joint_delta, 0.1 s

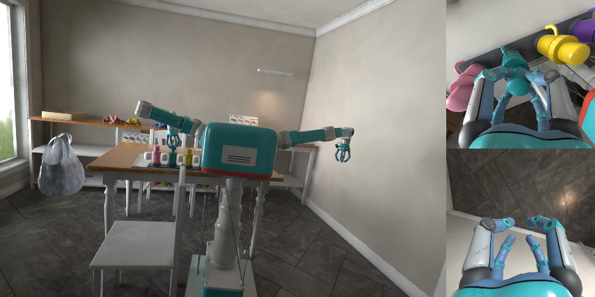R joints 67 98 -77 35 110 -93 -28, 306 -802 193, -1 1 -100, 95 -32 -1, 31, tips 0 -22 123, 22 0 123, 0 22 123, -22 0 123. L joints 102 121 -102 130 -68 77 -32, 279 436 163, -3 -19 -98, 56 -81 14, 31, tips 0 19 122, 23 0 122, 0 -25 122, -21 0 122. Torso joints 358. Base. Camera -1401 133 509, 98 -3 -19, -1 -99 12

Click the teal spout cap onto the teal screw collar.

Rm500499500r501500500 L497500497497498497495485t500471480i461497471m500542469r540497469 B500500500
